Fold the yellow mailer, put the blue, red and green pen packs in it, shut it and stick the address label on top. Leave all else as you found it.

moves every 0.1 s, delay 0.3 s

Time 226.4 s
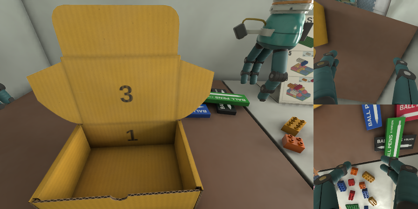C534 R556536329500600500516500599070t500456645i512543647m488543647e613487282 L410530291500600500402500479126t500576645i512426647m488426647e373484228 E489534

hold
hold
hold
hold
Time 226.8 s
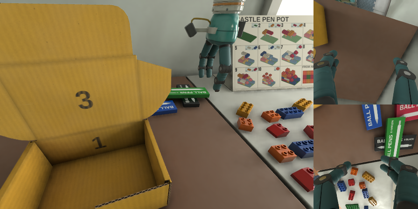C534 R538536337500600500499500600070t500456645i512543647m488543647e601487300 L400530275500600500407500462126t500576645i512426647m488426647e375484206 E479534

R495502517
R490504535
R487506542
R487505542
R488505541
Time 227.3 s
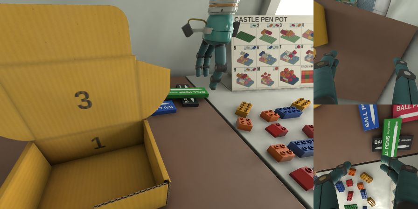C534 R536536342500600500498500600070t500456645i512543647m488543647e599487302 L400530275500600500408500462126t500576645i512426647m488426647e374484206 E478534

R489504538
R493503524
hold
hold
